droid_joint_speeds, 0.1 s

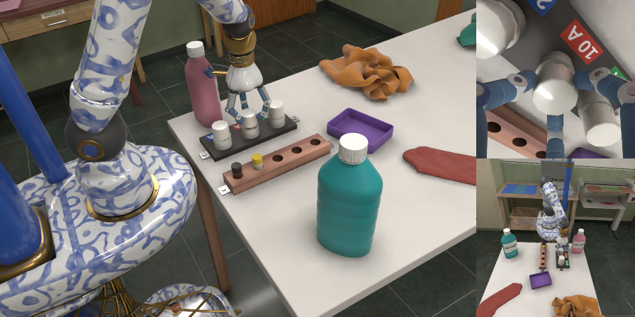R joints 25 24 46 121 -24 45 21, 427 91 79, 0 0 -100, 97 25 0, 41, tips 0 -28 147, 24 13 146, -26 14 146. Torso joints 586. Base. Camera 60 -683 669, 29 70 -65, 88 -47 -11

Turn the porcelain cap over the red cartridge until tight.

[0.00, 0.00, 0.00, 0.00, 0.00, 0.00, 0.00, 0.70, 0.000, -0.012, 0.001, 0.015, 0.009, 0.003, -0.015, 0.011, 0.003, 0.000, 0.000, 0.000, 0.00]
